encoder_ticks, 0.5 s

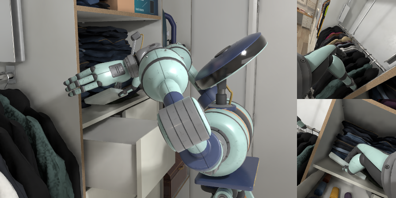R joints 138 9 -80 119 -115 97 -68, 389 109 95, 59 24 -77, 80 -1 61, 1, tips 16 38 124, 21 55 125, 4 55 124, -12 53 121. L joints 15 115 45 133 -98 96 -31, 386 345 161, 89 -18 -41, -19 -98 1, 96, tips 15 12 123, 21 -106 124, 4 -106 125, -13 -107 122. Torso joints 477. Camera -152 1202 291, 36 -92 -18, -93 -36 -1
3623,2152,1143,3401,744,3150,1279,1,16,38,124,21,55,125,4,55,124,-12,53,121,2224,3362,2563,3565,931,3137,1697,96,15,12,123,21,-106,124,4,-106,125,-13,-107,122,477

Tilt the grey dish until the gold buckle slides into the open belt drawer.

3608,2205,1255,3418,855,3110,1293,0,19,72,106,19,31,113,4,51,123,-11,48,119,2223,3361,2562,3564,930,3136,1697,96,15,12,123,21,-106,124,4,-106,125,-13,-107,122,477
